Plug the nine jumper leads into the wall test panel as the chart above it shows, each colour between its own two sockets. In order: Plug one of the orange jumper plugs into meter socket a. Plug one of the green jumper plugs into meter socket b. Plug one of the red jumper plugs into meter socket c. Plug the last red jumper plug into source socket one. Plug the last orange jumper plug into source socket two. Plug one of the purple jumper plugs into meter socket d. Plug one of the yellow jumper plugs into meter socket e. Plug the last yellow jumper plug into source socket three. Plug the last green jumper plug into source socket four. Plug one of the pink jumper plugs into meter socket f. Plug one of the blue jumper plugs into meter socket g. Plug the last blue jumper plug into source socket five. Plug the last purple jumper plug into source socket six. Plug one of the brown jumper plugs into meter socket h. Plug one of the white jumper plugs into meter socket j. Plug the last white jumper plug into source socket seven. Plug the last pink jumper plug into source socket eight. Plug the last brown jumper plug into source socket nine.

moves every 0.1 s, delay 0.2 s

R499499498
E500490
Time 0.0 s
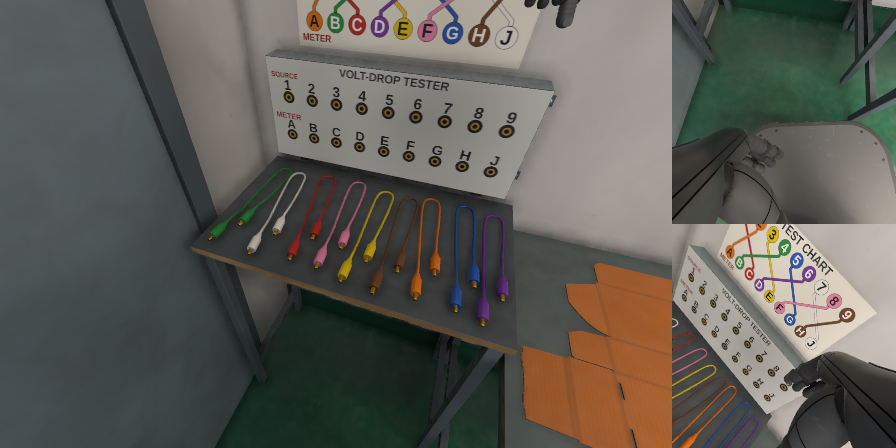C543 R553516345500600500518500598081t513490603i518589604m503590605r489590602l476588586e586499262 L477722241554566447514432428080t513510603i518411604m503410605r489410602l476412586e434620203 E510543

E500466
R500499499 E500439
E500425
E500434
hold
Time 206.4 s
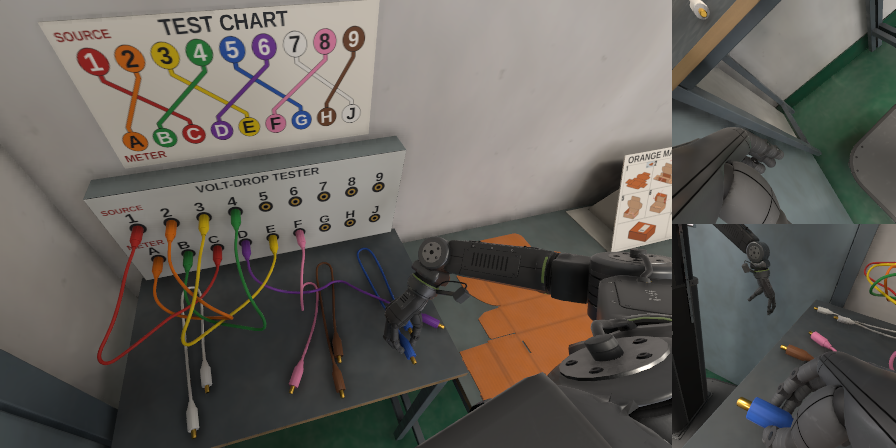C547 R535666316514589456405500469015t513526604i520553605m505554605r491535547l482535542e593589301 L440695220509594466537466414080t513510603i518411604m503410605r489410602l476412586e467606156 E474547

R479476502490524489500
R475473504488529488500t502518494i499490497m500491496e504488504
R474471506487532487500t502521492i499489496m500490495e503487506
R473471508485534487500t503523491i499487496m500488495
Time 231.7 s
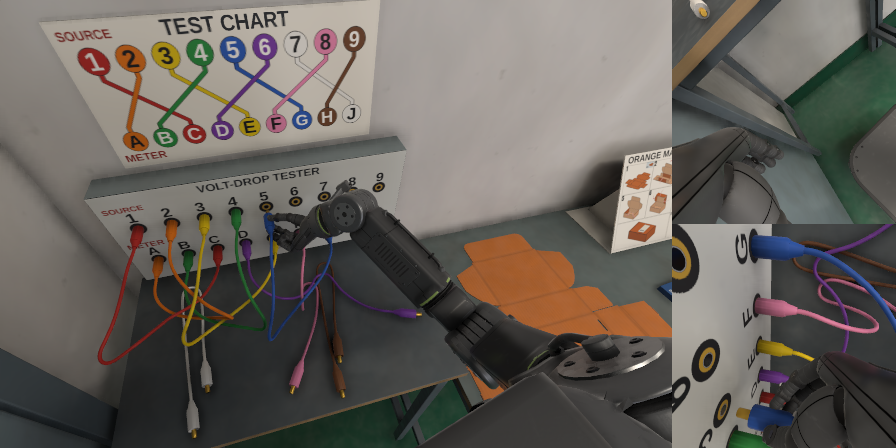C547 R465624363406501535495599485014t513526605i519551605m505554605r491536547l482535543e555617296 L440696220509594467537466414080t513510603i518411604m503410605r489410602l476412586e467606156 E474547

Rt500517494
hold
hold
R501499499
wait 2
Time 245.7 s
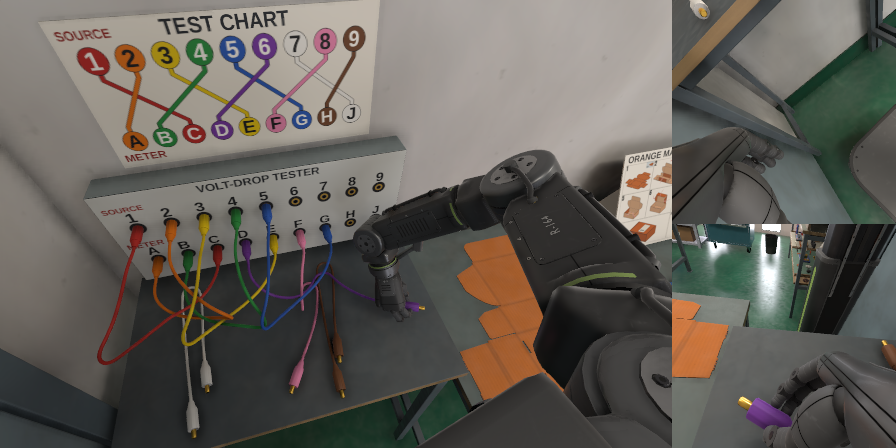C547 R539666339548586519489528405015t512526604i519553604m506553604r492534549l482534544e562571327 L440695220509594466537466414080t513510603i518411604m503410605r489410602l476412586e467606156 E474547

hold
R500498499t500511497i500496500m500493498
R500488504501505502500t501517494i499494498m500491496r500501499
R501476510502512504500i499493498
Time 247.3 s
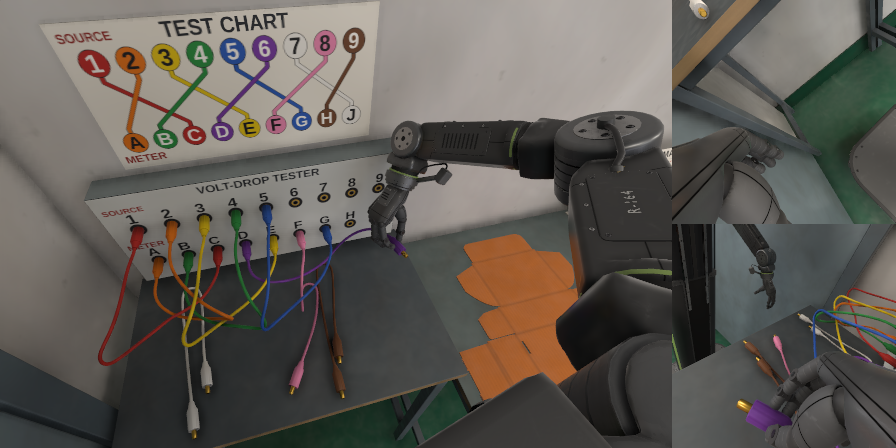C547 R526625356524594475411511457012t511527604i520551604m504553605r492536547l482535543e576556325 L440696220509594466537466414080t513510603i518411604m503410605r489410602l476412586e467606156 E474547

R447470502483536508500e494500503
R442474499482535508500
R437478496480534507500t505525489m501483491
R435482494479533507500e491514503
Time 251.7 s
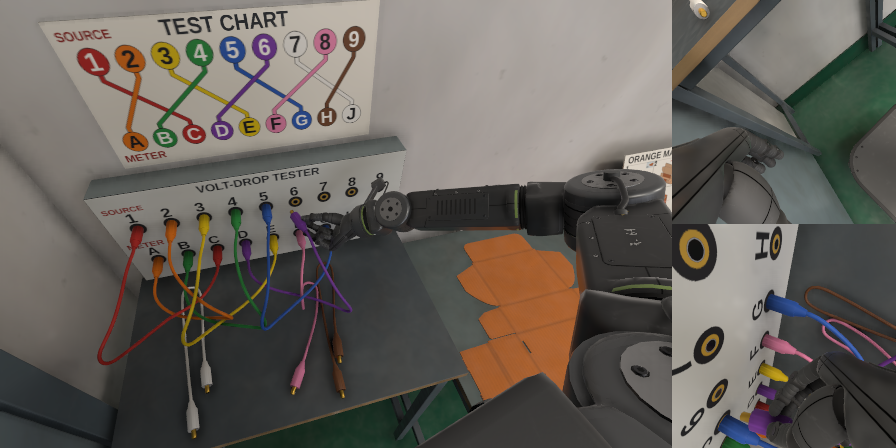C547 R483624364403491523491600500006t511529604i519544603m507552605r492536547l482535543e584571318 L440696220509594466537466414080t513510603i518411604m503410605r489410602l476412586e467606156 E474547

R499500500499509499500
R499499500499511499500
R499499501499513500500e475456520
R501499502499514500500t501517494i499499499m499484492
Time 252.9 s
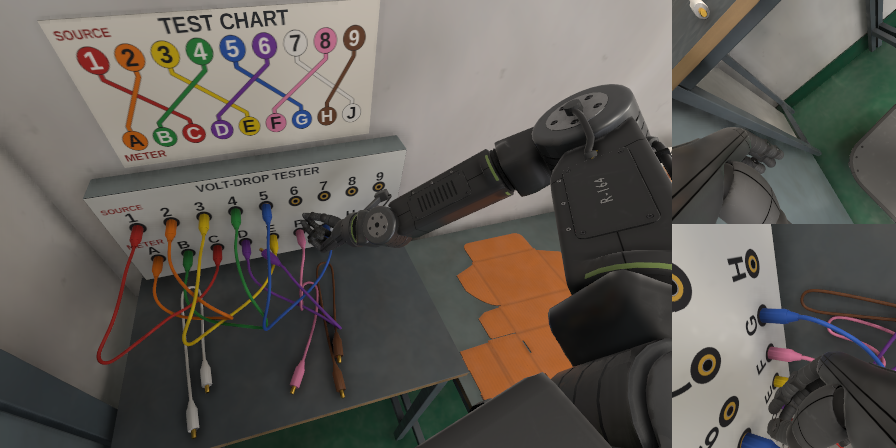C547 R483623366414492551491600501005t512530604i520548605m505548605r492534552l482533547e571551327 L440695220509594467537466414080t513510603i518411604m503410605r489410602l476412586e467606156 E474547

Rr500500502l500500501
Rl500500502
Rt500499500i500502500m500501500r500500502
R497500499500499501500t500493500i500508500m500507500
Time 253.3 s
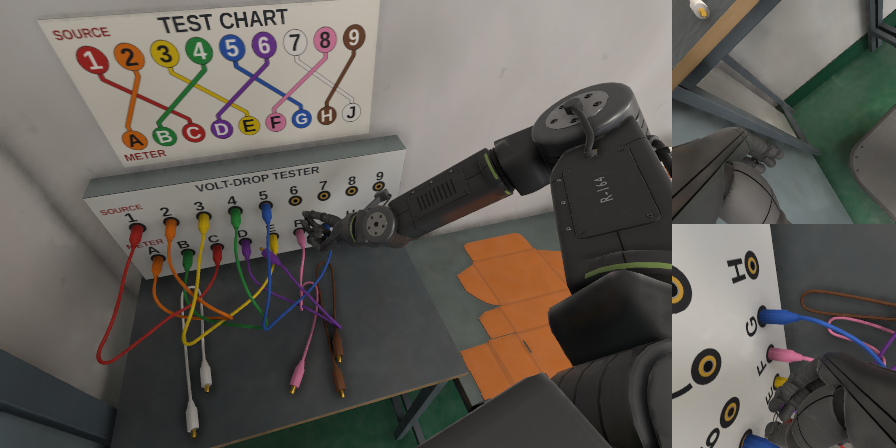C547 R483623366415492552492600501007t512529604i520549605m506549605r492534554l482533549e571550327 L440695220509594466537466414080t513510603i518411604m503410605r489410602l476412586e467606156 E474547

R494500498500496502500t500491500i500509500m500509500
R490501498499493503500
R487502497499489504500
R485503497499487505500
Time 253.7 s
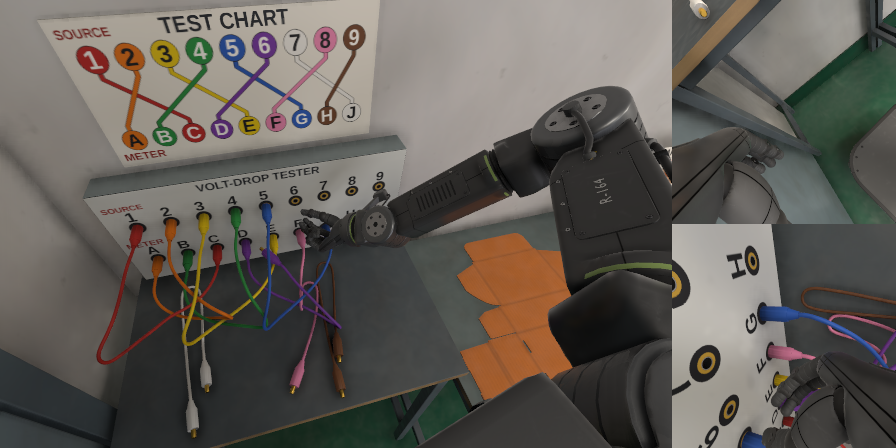C547 R481623366413491549490599500023t512522604i520557605m506557605r492534556l482533550e571553327 L440695220509594466537466414080t513510603i518411604m503410605r489410602l476412586e467606156 E474547

R485504497499487505500
R487504497499488504500
R491503499499491503500
R496501500500494502500
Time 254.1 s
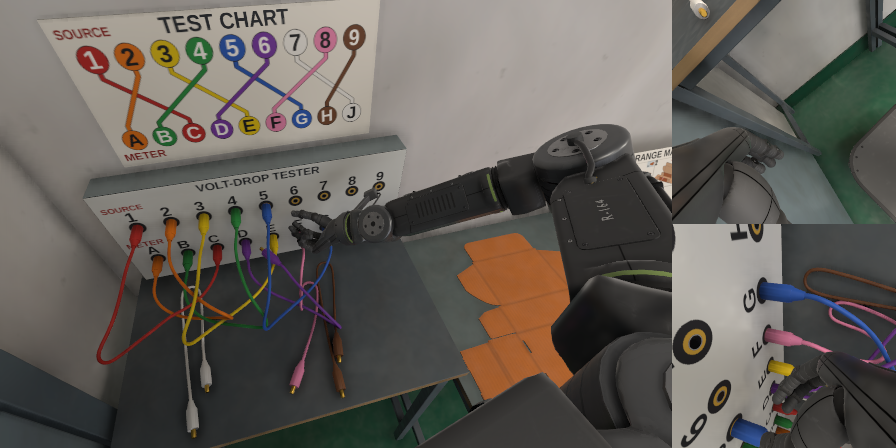C547 R476624365408487537485599497026t512520604i520558605m506558605r492534556l482533550e575565324 L440695220509594466537466414080t513510603i518411604m503410605r489410602l476412586e467605156 E474547

R499500500
hold
hold
hold
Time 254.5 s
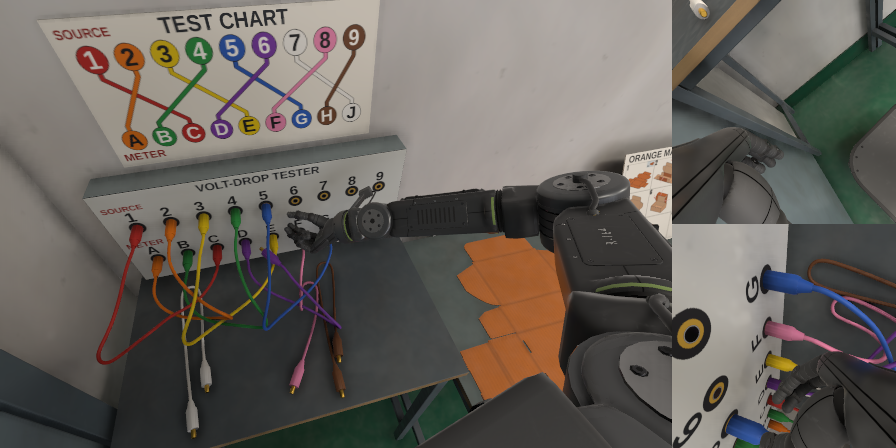C547 R475625365406486532483599496026t512520604i520558605m506558605r492534556l482533550e578574320 L440695220509594466537466414080t513510603i518411604m503410605r489410602l476412586e467606156 E474547

hold
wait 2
R491498498
R483497498
R476495498
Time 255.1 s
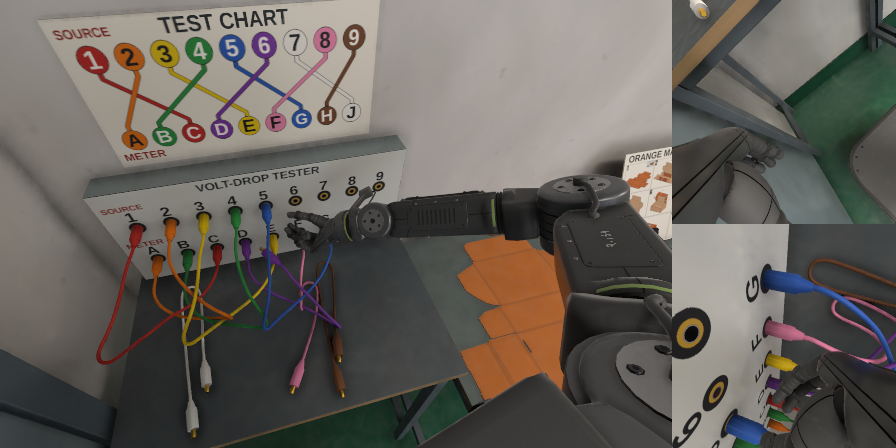C547 R474625365406485532483598496026t512520604i520558605m506558605r492534556l482533550e578574321 L440695220509594466537466414080t513510603i518411604m503410605r489410602l476412586e467606156 E474547

R475495499
R478495499
R482496499
R488497499
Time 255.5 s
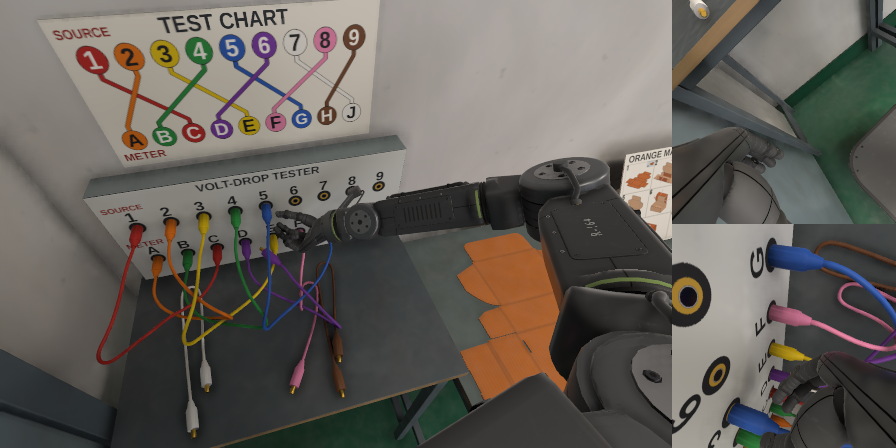C547 R467624365406485532483598496026t512520604i520558605m506558605r492534556l482533550e571570325 L440695220509594466537466414080t513510603i518411604m503410605r489410602l476412586e468606156 E474547

R492498498
R495499498
hold
R499499499
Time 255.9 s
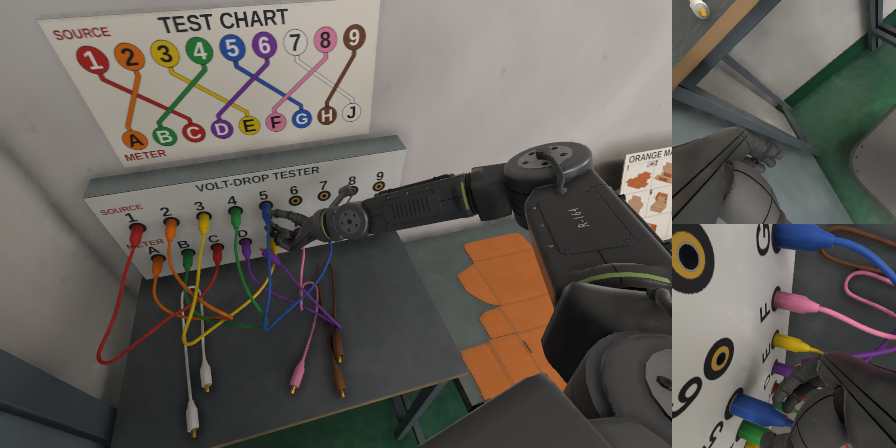C547 R464623365406485532483598496026t512520604i520558605m506558605r492534556l482533550e567567327 L440695220509594466537466414080t513510603i518411604m503410605r489410602l476412586e467606156 E474547

hold
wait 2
Rt500503500i500499500m500497500
Rt500505500i500496500m500495500
Rm500494500
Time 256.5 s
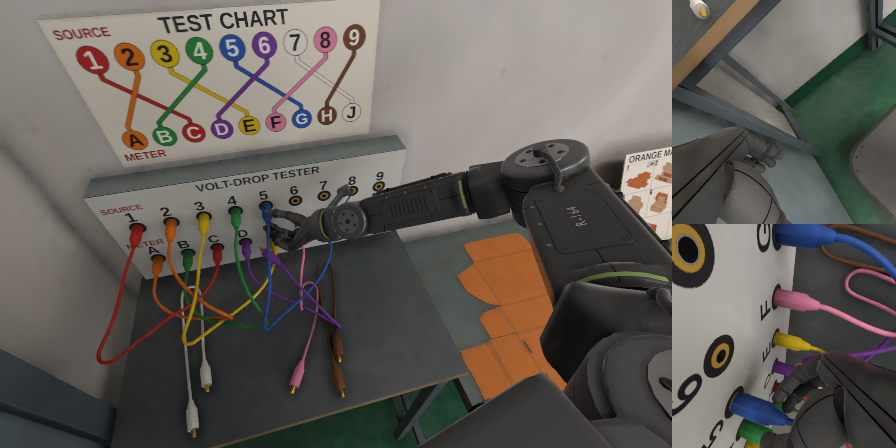C547 R463623365406485532483598496026t512520604i520558605m506558605r492534556l482533550e566567327 L440695220509594466537466414080t513510603i518411604m503410605r489410602l476412586e467606156 E474547

Rt500504500i500496500m500494500
Rt500503500i500501500m500494500
Rt500503500m500495500
Rt500504500m499499499
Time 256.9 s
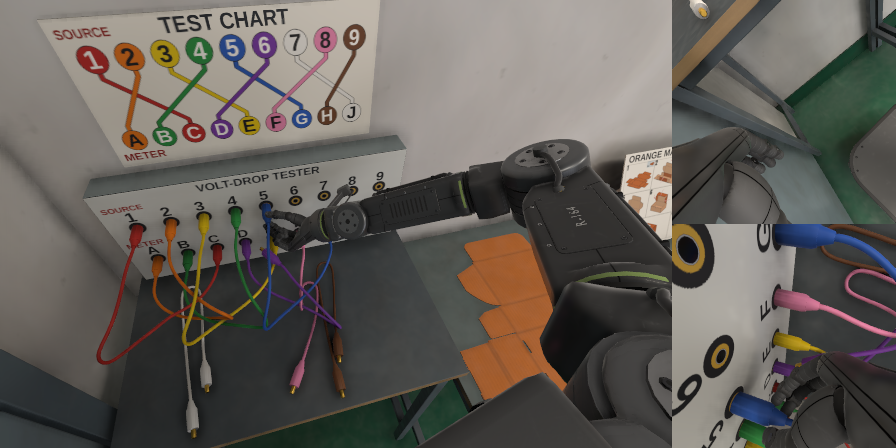C547 R463623365406485532483599496016t512526604i520556605m506552606r492534556l482533550e566567327 L440695220509594466537466414080t513510603i518411604m503410605r489410602l476412586e467605156 E474547

Rt500504500
Rt500502500m500498499
Rt501504498i499497499m500494498r500500499
Rt501508497i499495499m500492498r500500497l500500498
hold
Rt501508497l501500498
Rt501510496i500496499m499493496r500500498l501501498
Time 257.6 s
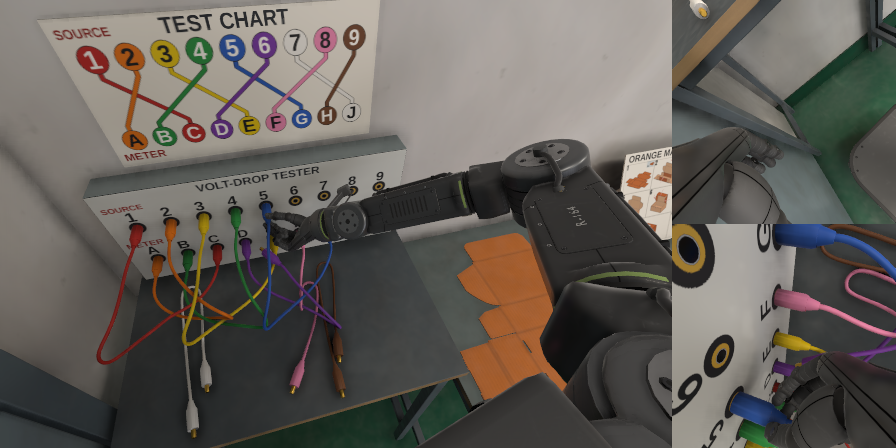C547 R463623365406485532483598496010t513529604i520555605m506549606r492534554l482533549e566567327 L440695220509594466537466414080t513510603i518411604m503410605r489410602l476412586e467606156 E474547

Rt501512496i499495499m499492496r500500498
Rr500500498l500500498
Rr500500498l500500498
Rr500500498
hold
Rr500501498l500501498
hold
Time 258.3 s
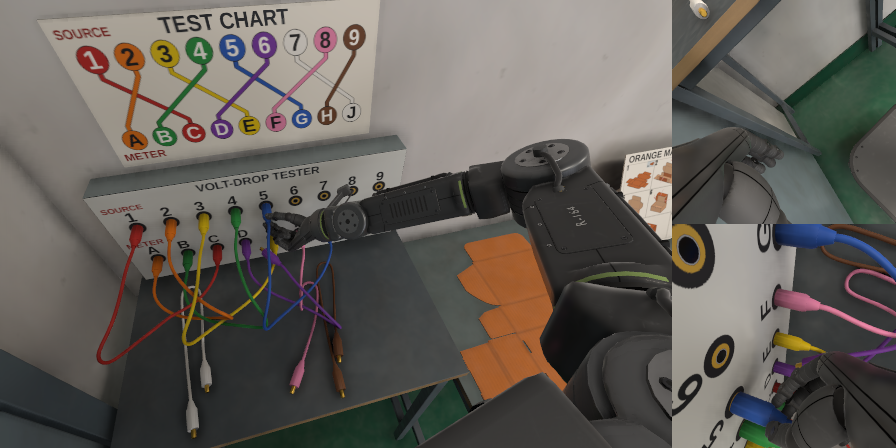C547 R463623365406485532483598496009t512530604i519555605m505549605r492534549l482534544e566567327 L440695220509594466537466414080t513510603i518411604m503410605r489410602l476412586e467606156 E474547

hold
R499499501
R498499505r499501499
R497499508
R497499510t502513495i500494498m500491496
R497499512t503516494i500493498m500490495r500501499
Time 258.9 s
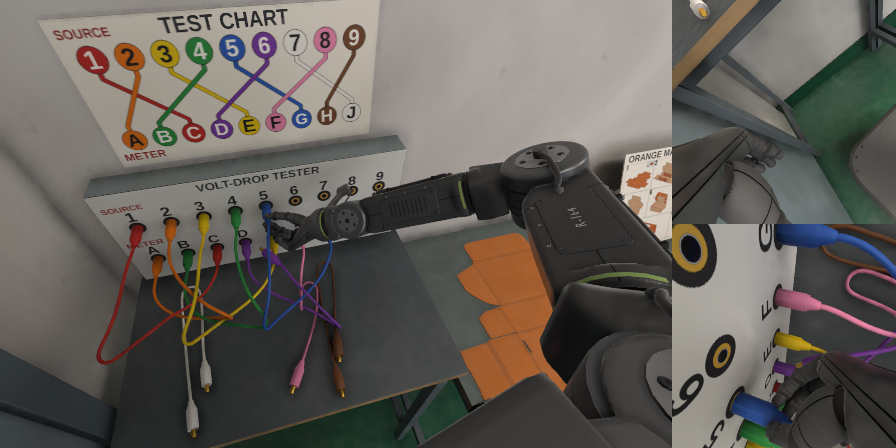C547 R463623366406485531483599496009t511530604i519555605m505549605r492535547l482535543e566569327 L440695220509594467537466414080t513510603i518411604m503410605r489410602l476412586e467606156 E474547

R497499514t504517494i500492498m500489495
R496499515t504518493
R496499515
R496499515
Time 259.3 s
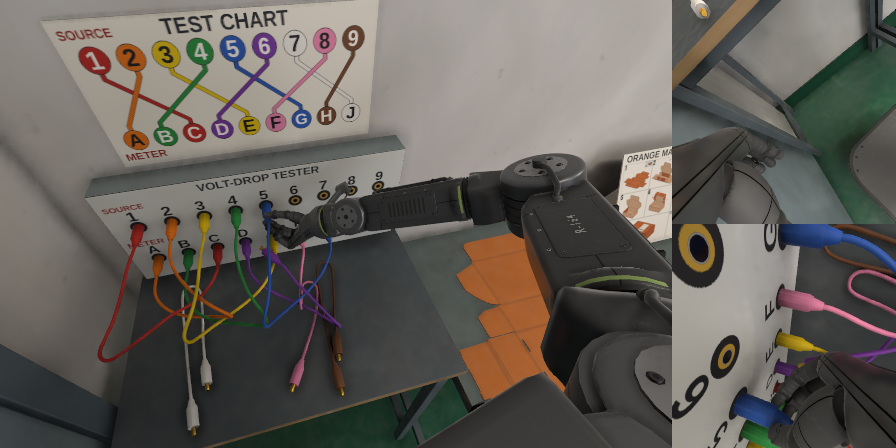C547 R463623368406486531484599496009t509530603i520554605m505549605r492536547l482535543e566572328 L440695221509594467537466414080t513510603i518411604m503410605r489410602l476412586e467606158 E474547

R496499513
R498499507
R499499500
R500500495
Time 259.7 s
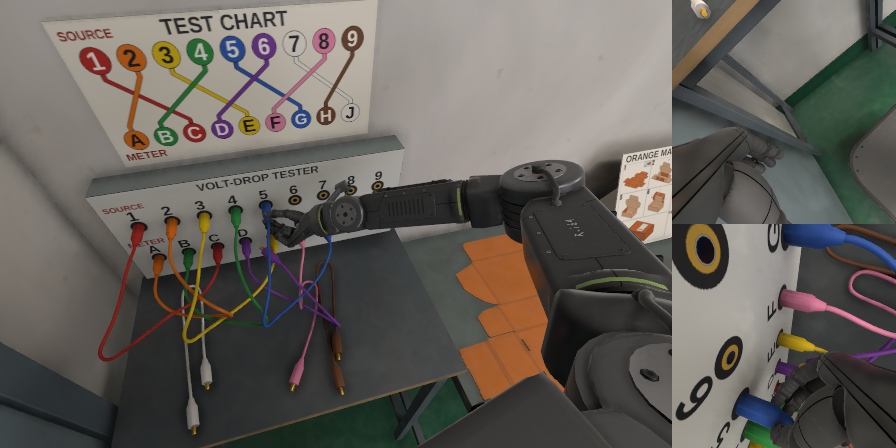C547 R462623369406486531483599495009t508531603i520554605m505549605r492536547l482535543e566573328 L440695221509594467537466414080t513510603i518411604m503410605r489410602l476412586e467606158 E474547

R502500491
R502500492500500500500
hold
hold
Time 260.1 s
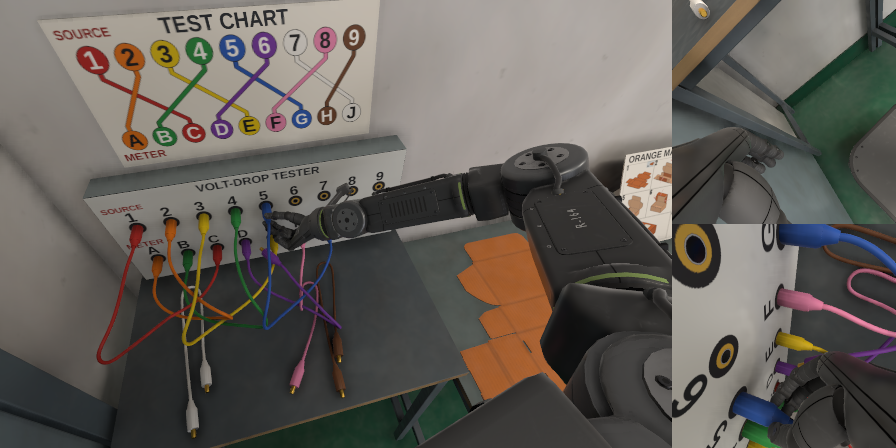C547 R463623365406485532483598496009t511530603i520554605m506549606r492536547l482535543e566567327 L440695220509594466537466414080t513510603i518411604m503410605r489410602l476412586e468605156 E474547

hold
Rt501518493
R501500496
Rt499513495i499494498m499492496
Rt500504499i499498500m500497499
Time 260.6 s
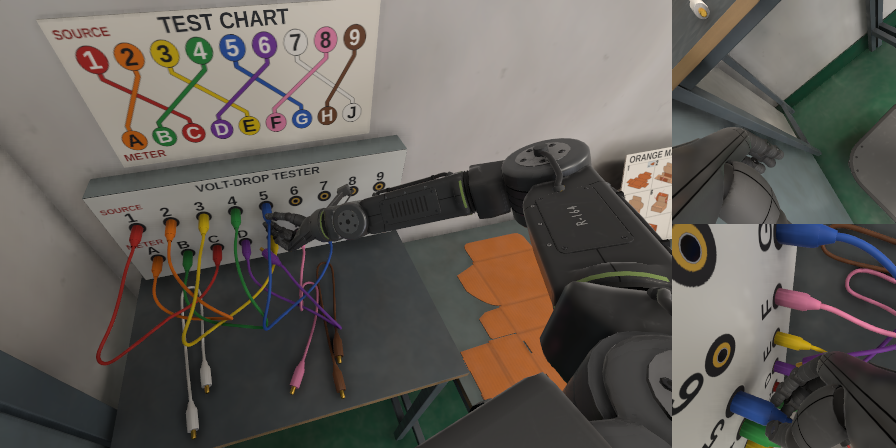C547 R463623364406485532483598496008t512530604i521554605m506548606r492536547l482535543e567567327 L441695220509594466537466414080t513510603i518411604m503410605r489410602l476412586e468605155 E474547

Rt500499500i500501500m500501500
Rt500499500i500501500m500501500
Rt500499500i500502500m500502500
Rt500498500i500503500m500503500
Rt500494500i500506500m500507500r500499501l500500501
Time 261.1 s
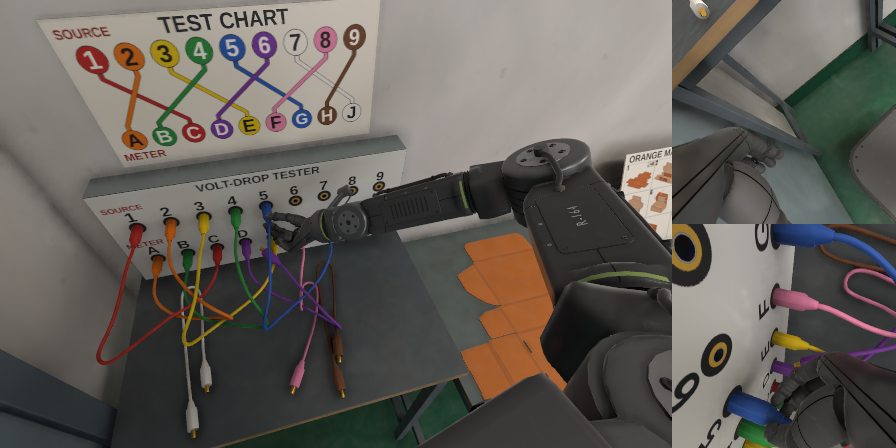C547 R464623364406485531483598496012t513529604i521556605m506550606r492536547l482535543e567567327 L440695220509594467537466414080t513510603i518411604m503410605r489410602l476412586e467605156 E474547

Rt500492500i500506500m500510499l500498502
Rt500493500i500503500m499508499r500500504l500499504
Rt500495501i500499500r500499503l500499503
Rm499501500r500499506
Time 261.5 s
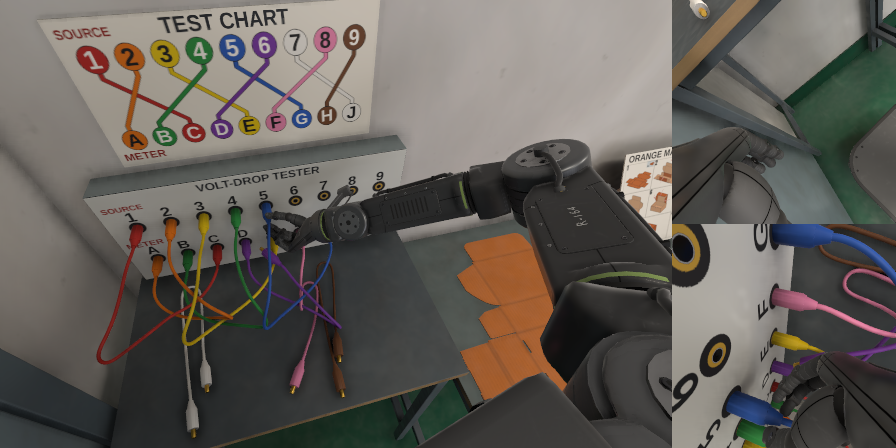C547 R464623364406485532483598496025t513522604i520562605m506558605r492535548l482533544e567567327 L440695220509594466537466414080t513510603i518411604m503410605r489410602l476412586e467606156 E474547

Rl500500501
Rr500500504l500500501
Rr500500502l500500501e498495501
R502499499l500500501
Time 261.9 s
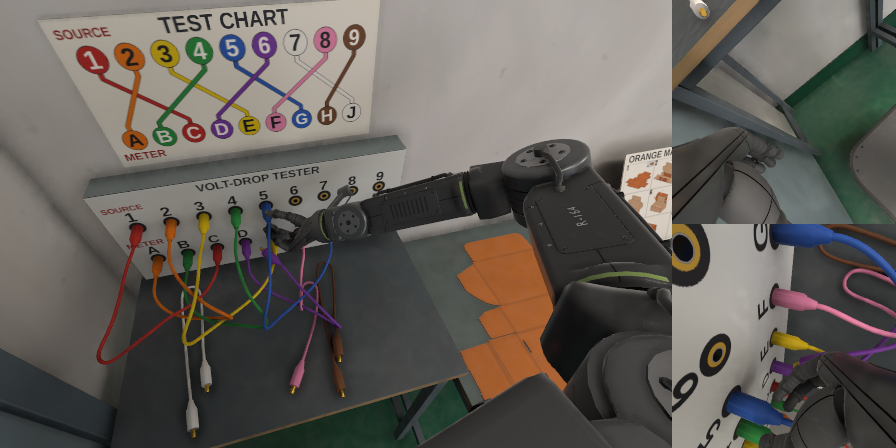C547 R464623364406485531483598496029t512519605i520560605m505560605r492534554l482533547e567567327 L440695220509594466537466414080t513510603i518411604m503410605r489410602l476412586e467606156 E474547

R506500498l501500501e504495499
R512502497l501500501e513506494
R519503496l500500501e525521486
R522503494502498498500i499500500l500500502e532535478
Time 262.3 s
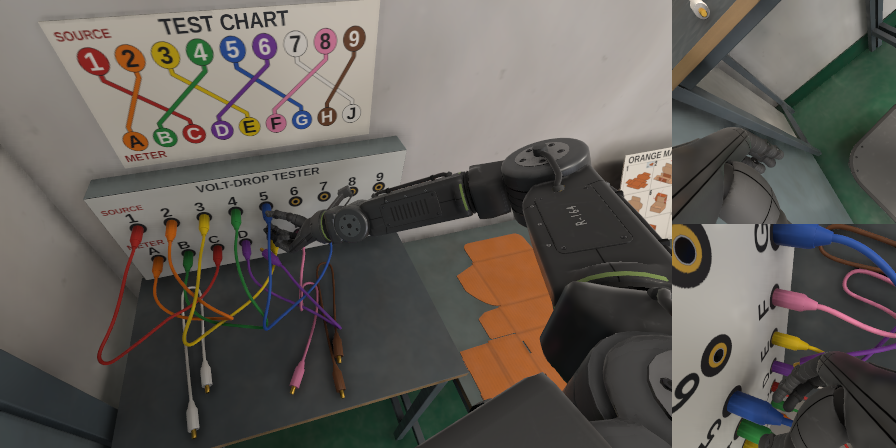C547 R464624364406485532483598496029t512519605i520560605m505560605r492534555l482533548e568567327 L440696220509594466537466414080t513510603i518411604m503410605r489410602l476412586e467606156 E474547

R521503495507497492500e533545471
R519502497513497487500e526544471
R518503499517496482500e520533476
R518502500520495479500e513520484
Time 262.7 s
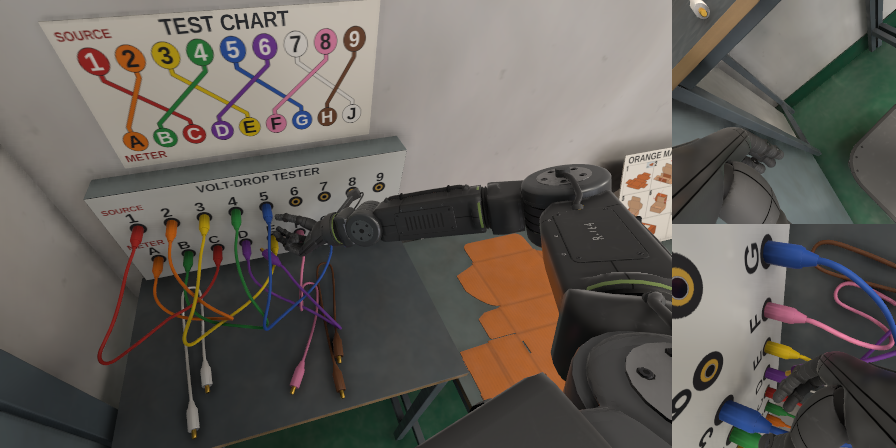C547 R470625362405488528487599498029t513519605i520560605m505560605r492534555l482533550e576579320 L440695220509594466537466414080t513510603i518411604m503410605r489410602l476412586e467606156 E474547

R516502500521493476500e508509491
R513502498521492475500e504501497
R510503496520490474500e500500500
R508503495518489473500e496503501
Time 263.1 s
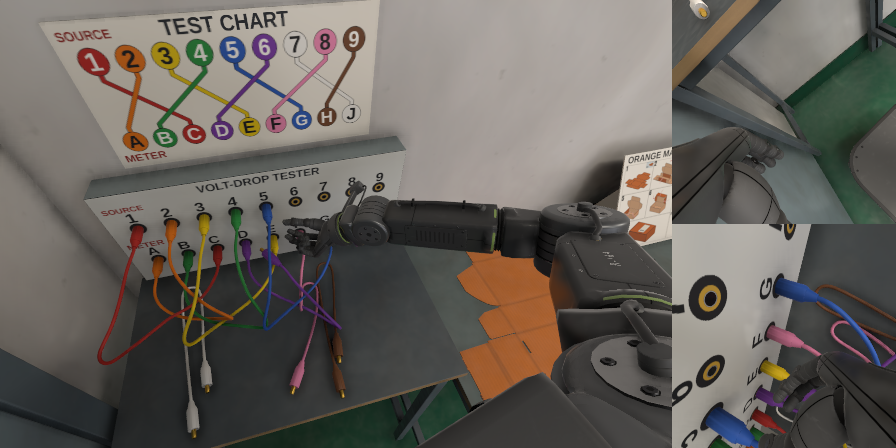C547 R475627362402505522509598518029t513519605i520560605m505560605r492534555l482533550e580583316 L440696220509594466537466414080t513510603i518411604m503410605r489410602l476412586e467606156 E474547

R505504495517488473500e492503503
R503504495516487472500
R500505495514486472500
R497505494513485471500
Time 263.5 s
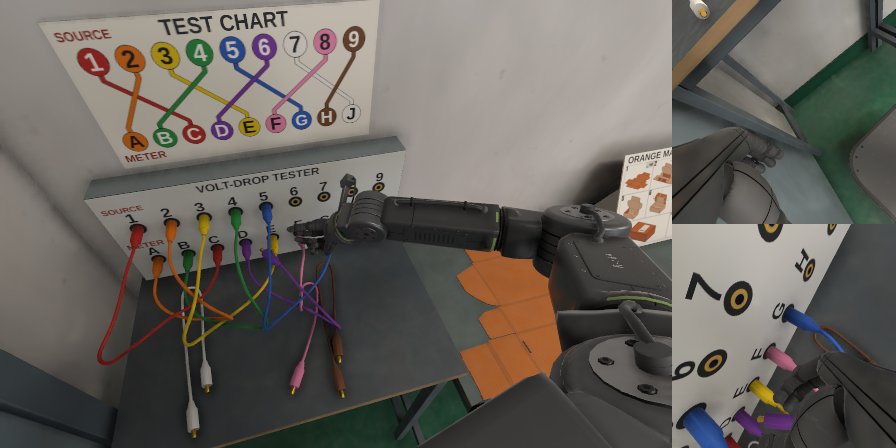C547 R478629360405529513532587539029t513519605i520560605m505560605r492534555l482533550e578584316 L440696220509594466537466414080t513510603i518411604m503410605r489410602l476412586e467606156 E474547

R494506494512485471500
R491507495510485472500
R490506496508486474500
R489506496506487477500e471493514
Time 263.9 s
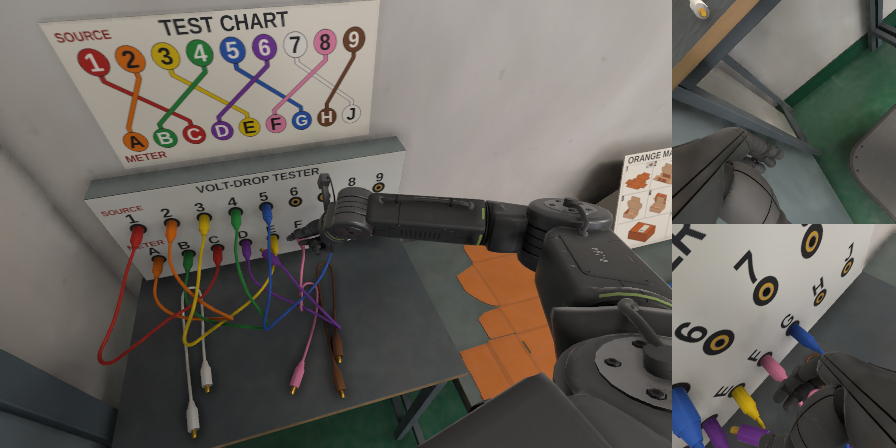C547 R477632359416555505548567556029t513519605i520560605m505560605r492534555l482533550e572583320 L440696220509594466537466414080t513510603i518411604m503410605r489410602l476412586e467606156 E474547

R492504496504491483500e477491512
R495502497503494490500e486492508
hold
hold
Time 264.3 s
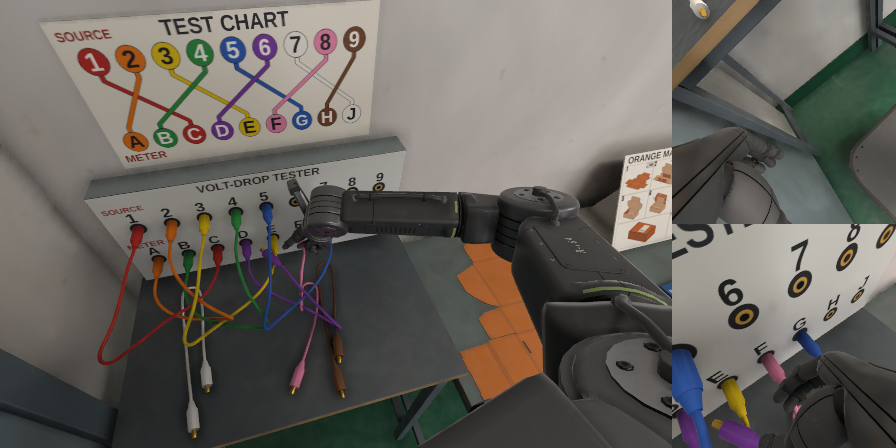C547 R475634358431572499554552567029t513519605i520560605m505560605r492534555l482533550e564580324 L440696220509594466537466414080t513510603i518411604m503410605r489410602l476412586e468606156 E474547

hold
hold
R496502498501501499500
R492505498503501498500
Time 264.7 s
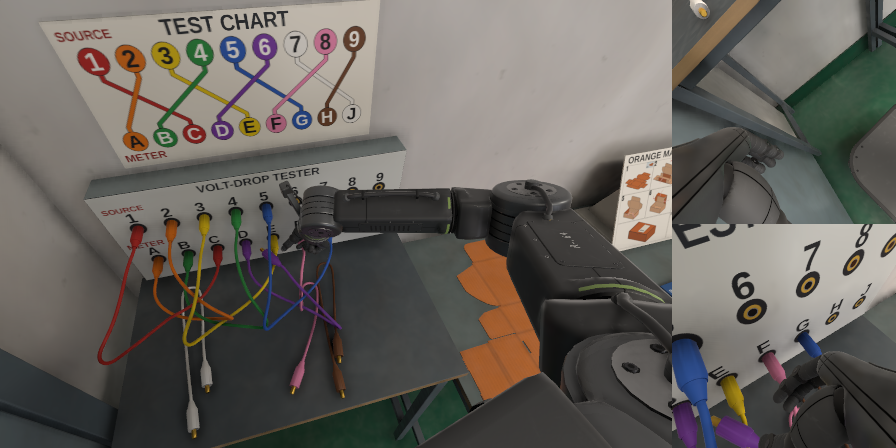C547 R475635357433574499554550568029t513519605i520560605m505560605r492534555l482533550e564580324 L440696220509594466537466414080t513510603i518411604m503410605r489410602l476412586e467606156 E474547

R487509497506501497500
R483513496508501495500
R480516496509501495500
R479519497509501494500
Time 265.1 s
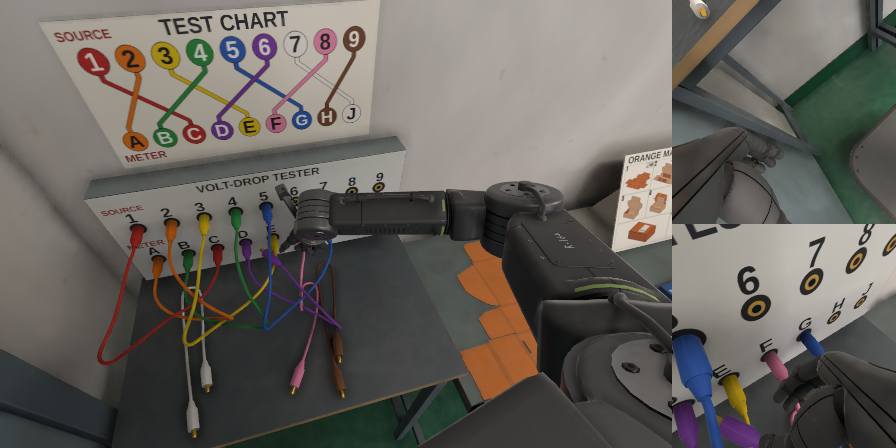C547 R472636357434575502555546569029t513519605i520560605m505560605r492534555l482533550e560582324 L440696220509594466537466414080t513510603i518411604m503410605r489410602l476412586e467606156 E474547

R481519498507501496500
R483517499
R487514499
R491510499
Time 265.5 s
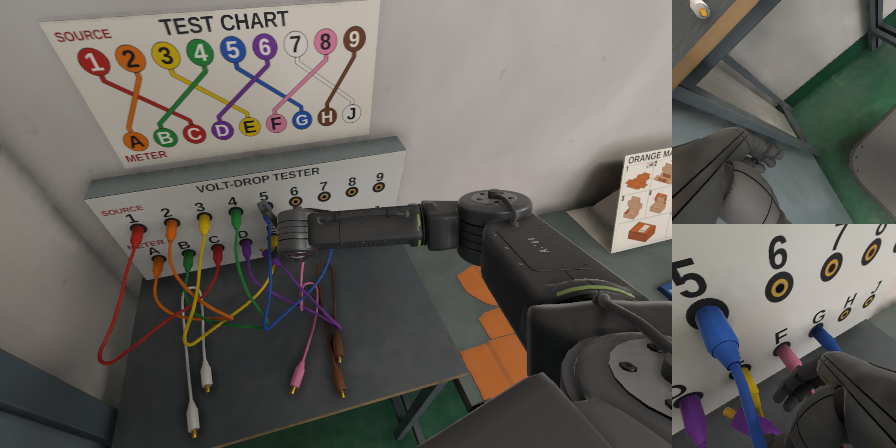C547 R466642357439578509558537572029t513519605i520560605m505560605r492534555l482533550e552586324 L440696220509594466537466414080t513510603i518411604m503410605r489410602l476412586e468606156 E474547

R495506500
hold
R499501499
hold
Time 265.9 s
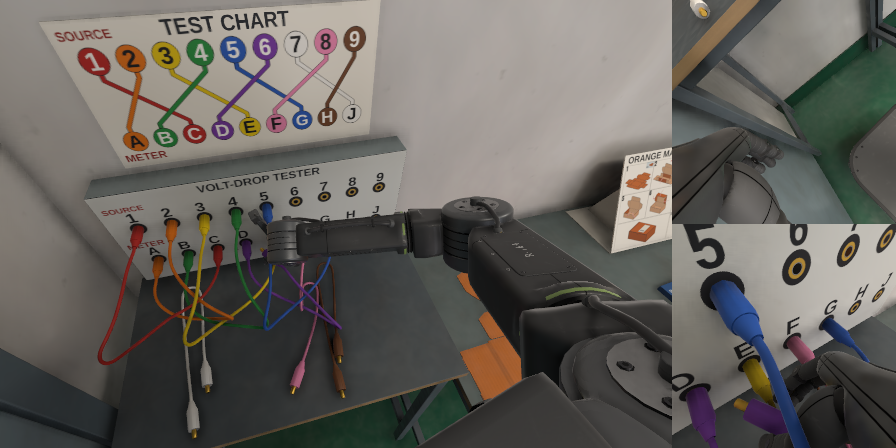C547 R464646357439579510559536573029t513519605i520560605m505560605r492534555l482533550e549587324 L441696220509594467537466414080t513510603i518411604m503410605r489410602l476412586e468606156 E474547

hold
hold
R500500499t500507499i500495500m500495500
Ri500489500m500489500
R499501499t500506500i500492500
